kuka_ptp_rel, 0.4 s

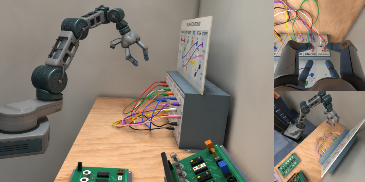R joints -39 3 27 52 74 62 -64, 663 213 287, 50 -19 -85, 82 43 38, 65, tips 0 -42 157, 42 0 157, 0 42 157, -42 0 157. Torso joints 550. Base. Camera 87 -1054 447, 40 89 -23, 92 -39 6

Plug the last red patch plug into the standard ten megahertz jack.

PTP_REL {A1 1.02, A2 1.33, A3 -3.51, A4 9.21, A5 -11.68, A6 -2.07, A7 10.88}
GRIP(64.7)
